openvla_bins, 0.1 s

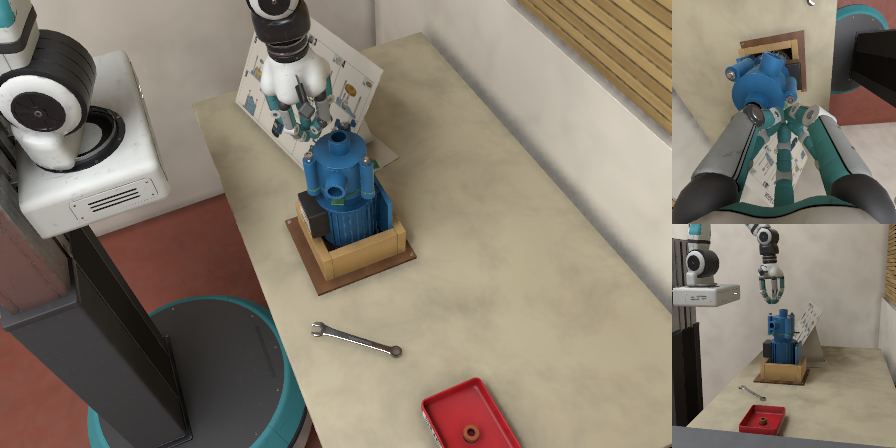R -45 -156 953, 14 60 79, -75 -45 48, 8, tips 0 -12 147, 12 -4 147, 7 10 147, -7 10 147, -12 -4 147. Base. Camera 973, -8 -62 -78

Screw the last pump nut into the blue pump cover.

127 129 127 125 111 105 9 128 128 128 128 128 128 128 128 128 128 128 128 128 128 128 128 128 128
